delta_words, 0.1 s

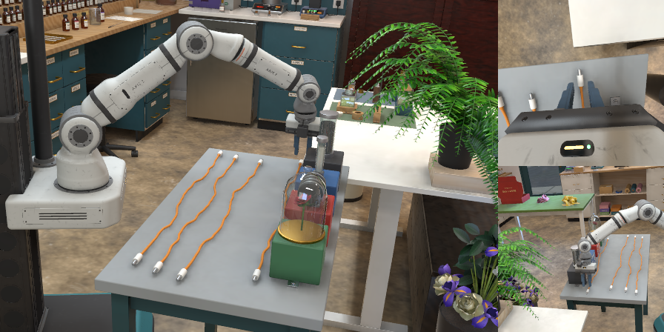R 209 637 1764, 5 98 22, 97 1 -23, 26. Camera 687, 2 37 93, 100 -6 0

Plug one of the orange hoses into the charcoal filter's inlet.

R down 4 tipaway 0
